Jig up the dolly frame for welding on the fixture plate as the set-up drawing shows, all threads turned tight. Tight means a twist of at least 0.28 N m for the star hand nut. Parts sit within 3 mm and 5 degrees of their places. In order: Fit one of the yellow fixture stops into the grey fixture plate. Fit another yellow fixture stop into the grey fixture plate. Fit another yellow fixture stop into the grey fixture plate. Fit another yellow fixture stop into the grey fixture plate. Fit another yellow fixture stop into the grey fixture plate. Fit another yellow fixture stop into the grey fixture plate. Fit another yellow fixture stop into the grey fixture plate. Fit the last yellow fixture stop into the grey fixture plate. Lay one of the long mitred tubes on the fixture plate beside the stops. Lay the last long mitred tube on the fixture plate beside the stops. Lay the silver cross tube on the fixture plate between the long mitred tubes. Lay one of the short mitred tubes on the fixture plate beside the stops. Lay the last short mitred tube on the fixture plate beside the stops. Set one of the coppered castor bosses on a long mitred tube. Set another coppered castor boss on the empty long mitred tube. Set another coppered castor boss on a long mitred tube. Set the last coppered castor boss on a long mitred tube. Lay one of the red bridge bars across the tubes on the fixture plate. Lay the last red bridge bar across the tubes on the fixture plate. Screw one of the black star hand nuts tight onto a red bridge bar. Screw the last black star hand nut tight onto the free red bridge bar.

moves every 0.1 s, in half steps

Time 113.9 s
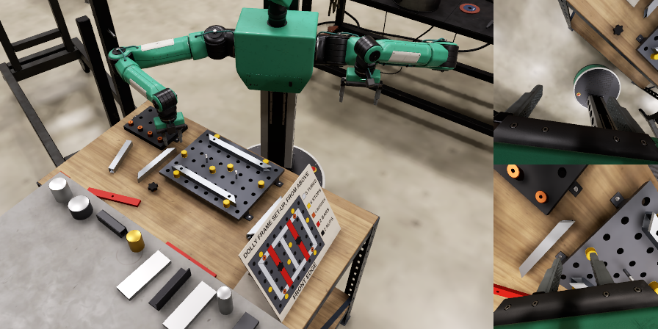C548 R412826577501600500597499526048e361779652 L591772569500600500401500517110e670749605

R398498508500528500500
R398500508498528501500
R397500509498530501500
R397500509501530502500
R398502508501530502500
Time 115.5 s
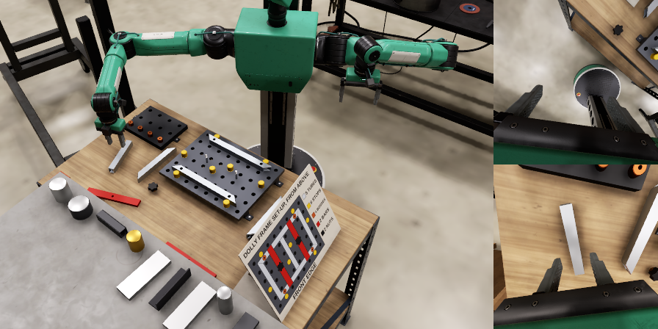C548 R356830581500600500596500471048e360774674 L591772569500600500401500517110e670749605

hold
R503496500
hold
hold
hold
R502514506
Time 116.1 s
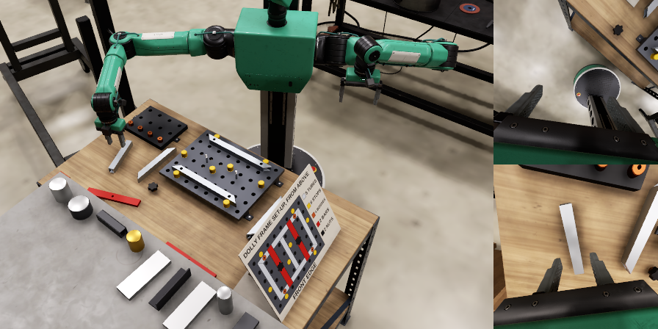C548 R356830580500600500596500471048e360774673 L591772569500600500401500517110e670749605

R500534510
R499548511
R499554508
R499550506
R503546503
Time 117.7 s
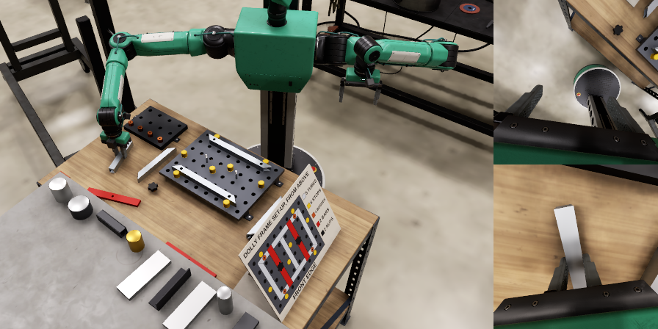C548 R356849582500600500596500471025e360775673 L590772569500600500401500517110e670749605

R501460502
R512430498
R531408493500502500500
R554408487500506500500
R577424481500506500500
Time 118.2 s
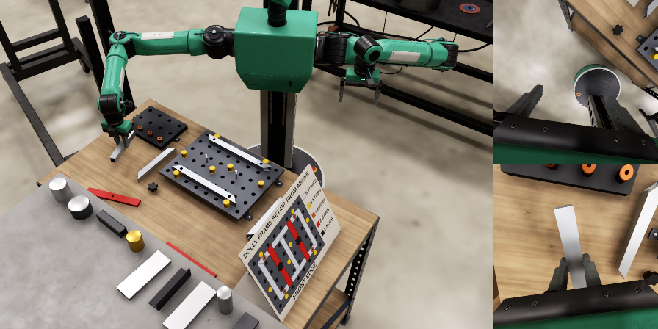C548 R364831580500600500595500468025e360773674 L591772569500600500401500517110e670749605

R594446476500508500500
R602464474500508500500
R607478473500508500500
R607488473500508500500e504510438
R608494472500510500500e507510430
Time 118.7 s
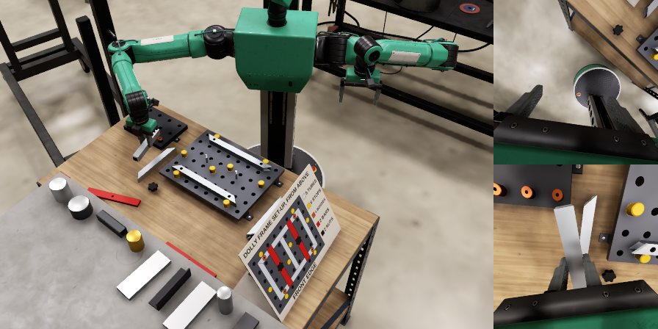C548 R391824572500600500592500461025e360776661 L591772569500600500401500517110e670749605

R609494473500510500500e511514424
R609496473500510500500e514514422
R607496473499508498500e518516421
R607496473499508498500
R607496473502508499500
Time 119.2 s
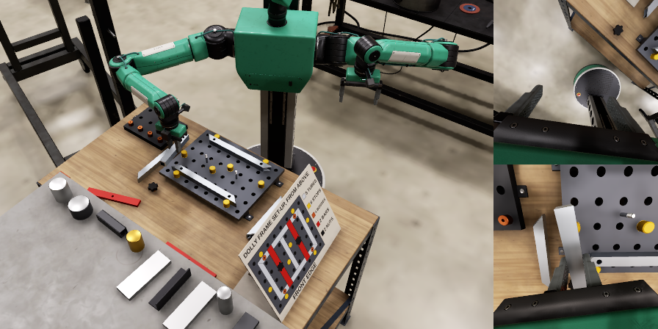C548 R421824564500600500588500453025e365780640 L591772569500600500401500517110e670749605

R607496473502508499500
R607496473500510500500
R605496474500510500500
R605496474499508498500e554506410
R602502474499508498500
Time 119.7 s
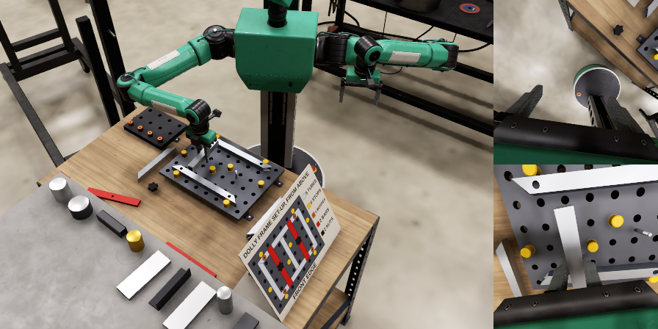C548 R449824556500600501584500446025e377784616 L591773569500600500401500517110e670749605

R595510475499508498500
R577522481500506500500
R546532491500504500500
R519526498
R504512502
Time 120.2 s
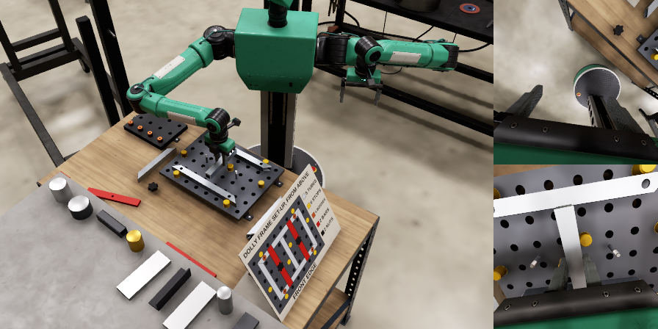C548 R464831552500600501582500442025e387788603 L591773569500600500401500517110e670749605

hold
hold
hold
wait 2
R497498503
hold
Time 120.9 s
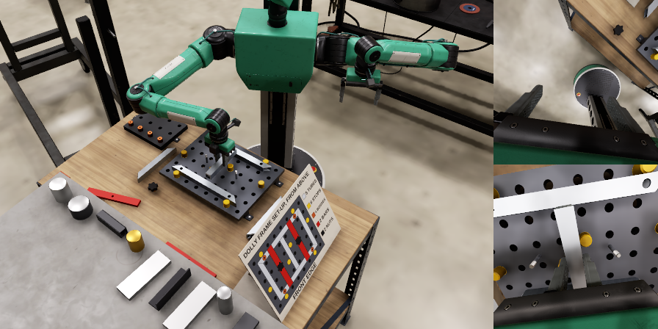C548 R464831552500600501582500442025e387788603 L591773569500600500401500517110e670749605

hold
hold
R495504504
R494510505
R495514504
R498512504
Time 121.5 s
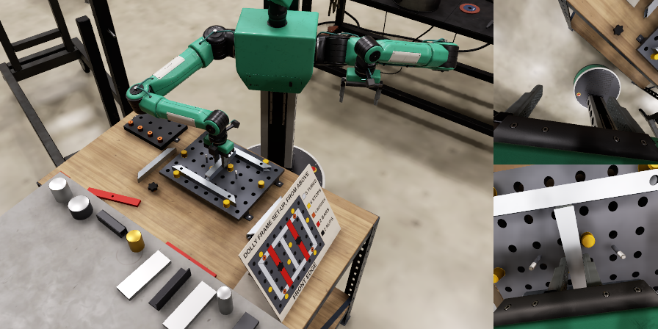C548 R463834552500600501582500442025e387790604 L591772569500600500401500517110e670749605

R500508503498502501500
R500506503498506501500
R500506503
R500510503500504500500
R498514501
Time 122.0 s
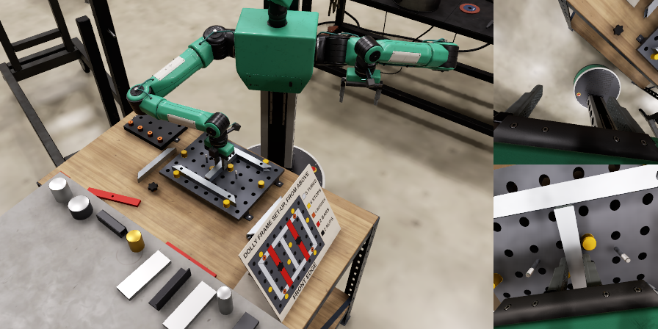C548 R463837552500600500580500440025e387791605 L591773569500600500401500517110e670749605

R500516503
R500510503
hold
hold
R498502501500500500513
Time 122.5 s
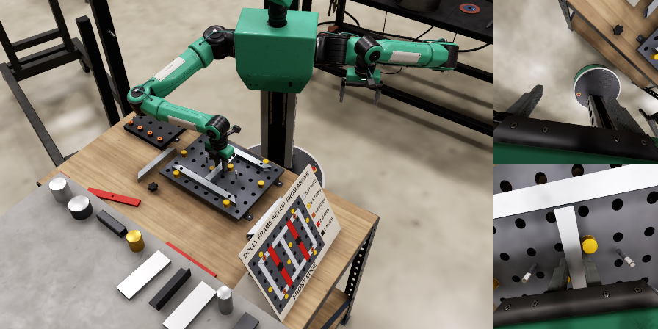C548 R463840552500600500580500439025e387792605 L591772569500600500401500517110e670749605

hold
hold
hold
R500484503
R500462503
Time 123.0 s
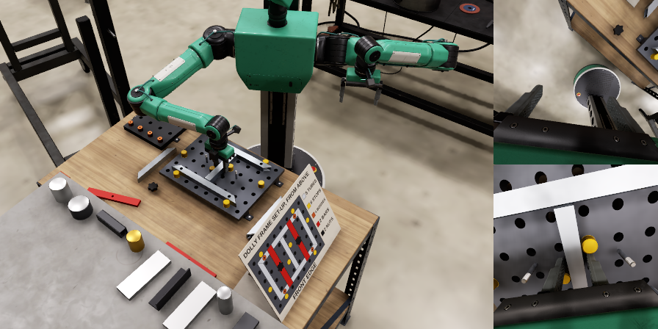C548 R463839552500600500580500439038e387792605 L591773569500600500401500517110e670749605

R507442489
R523430468
R539436443500500500510
R551454426
R559468417
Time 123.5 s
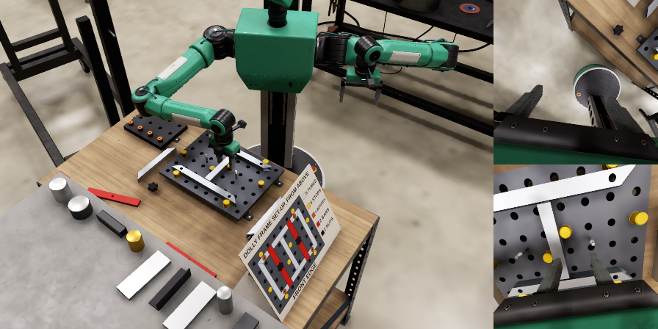C548 R470824541500600501579500439048e396785594 L591773569500600500401500517110e670749605

R560478413
R560486413
R562492411497502500500
R561496410
R558498409
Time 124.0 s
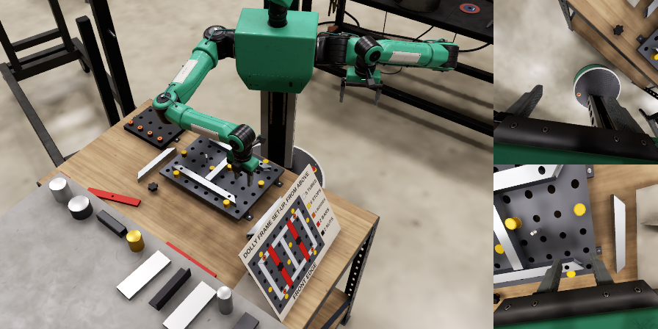C548 R487821517500600501579501439048e420781579 L591773569500600500401500517110e670749605

R558498412
R557498415
R551498426496500501500
R537498441
R522498464
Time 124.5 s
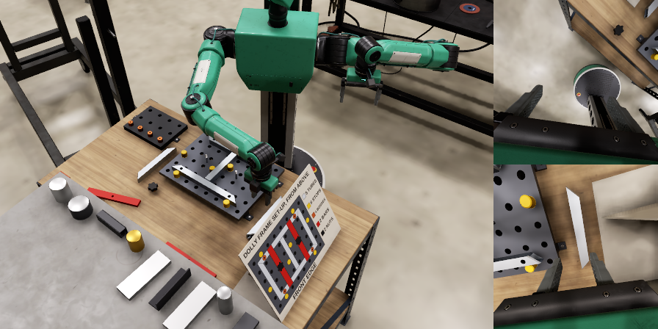C548 R501821496500600501579501439048e447775571 L591773569500600500401500517110e670749605

R507498487
hold
hold
R497500503
hold
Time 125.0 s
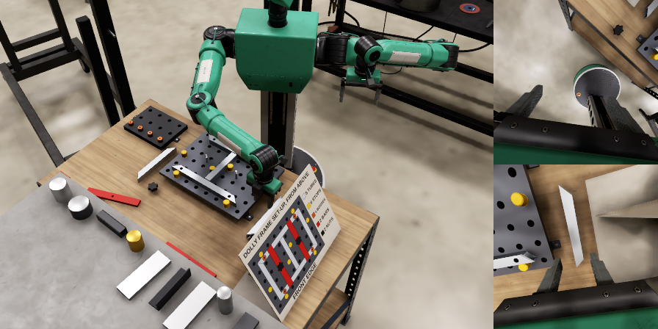C548 R503821494500600500579500439048e450775570 L591772569500600500401500517110e670749605

R498502504
R503514510
R508532517
R514554524
R517568527
